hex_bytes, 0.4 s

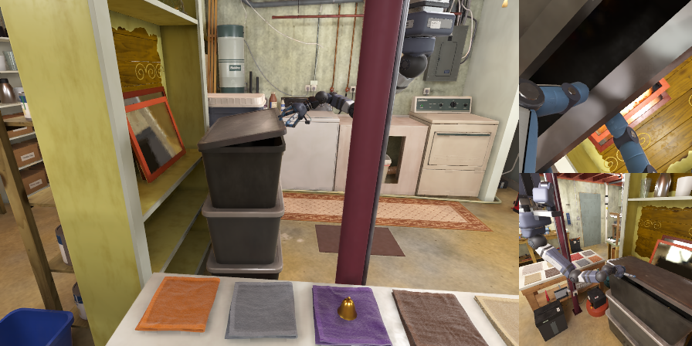R 126 290 1632, -87 49 -6, -49 -87 -3, 22, tips 0 -31 145, 114 -1 130, 2 7 145, -101 5 140. Base. Camera 677, 0 35 94, 100 0 0

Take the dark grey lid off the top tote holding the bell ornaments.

7EF8997B284B82984AF3D8008008008008008008008008007F67F0800800800800
